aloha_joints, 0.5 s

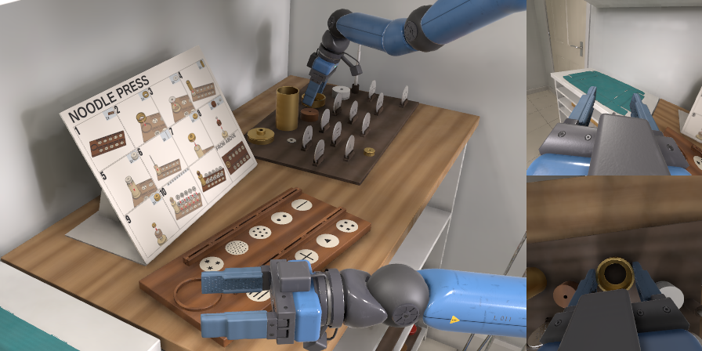R joints 52 48 36 12 -70 -41, 521 -709 33, 30 -7 -95, -23 -97 0, 65. L joints 15 -18 117 -3 -10 3, 533 336 191, 96 26 0, 26 -96 0, 63. Torso joints 727. Base. Camera 384 842 670, 15 -85 -50, -98 -18 1
[0.256, -0.306, 2.046, -0.058, -0.166, 0.056, 0.67, 0.907, 0.837, 0.632, 0.209, -1.229, -0.721, 0.70, 0.727, 0.000, 0.000, 0.000]

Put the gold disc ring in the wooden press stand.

[0.256, -0.305, 2.045, -0.057, -0.166, 0.056, 0.67, 0.879, 0.745, 1.053, 0.189, -1.543, -0.629, 0.59, 0.727, 0.000, 0.000, 0.000]
